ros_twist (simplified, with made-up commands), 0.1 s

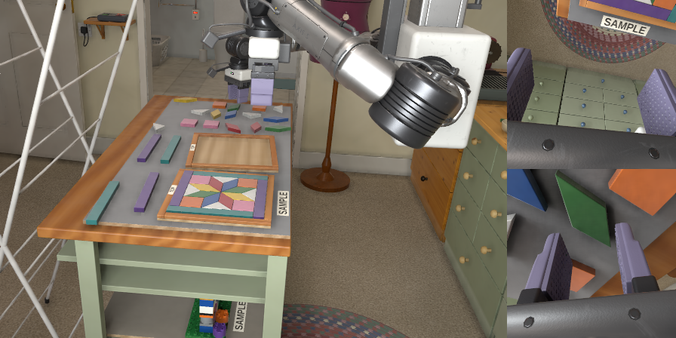R 491 -408 911, 0 0 -100, 62 -78 0, 41. L 419 369 1156, 0 0 -100, 0 -100 0, 94. Base. Camera 431 1311 1419, 0 -91 -41, -100 -2 5

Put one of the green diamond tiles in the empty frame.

right_twist: {linear: {x: 0.001, y: 0.001, z: -0.045}, angular: {x: 0.00, y: 0.00, z: 0.00}}
right_gripper: {position: 0.041}
left_twist: {linear: {x: 0.000, y: 0.000, z: 0.000}, angular: {x: 0.00, y: 0.00, z: 0.00}}
left_gripper: {position: 0.094}
cmd_vel: {linear: {x: 0.000, y: 0.000}, angular: {z: 0.00}}
